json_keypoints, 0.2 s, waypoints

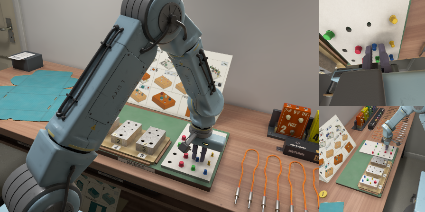R 478 -198 909, 0 1 -100, -1 -100 -1, 15. Base. Camera -200 -325 1441, 82 32 -47, 39 -92 6
{"arm": {"points": [477.2, -199.4, 1028.9, 477.9, -181.2, 909.1, 477.7, -215.7, 908.8]}, "base": [0.0, 0.0, 0.000]}

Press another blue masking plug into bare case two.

{"arm": {"points": [475.7, -199.6, 1025.8, 477.2, -189.3, 905.8, 477.2, -209.3, 905.8]}}
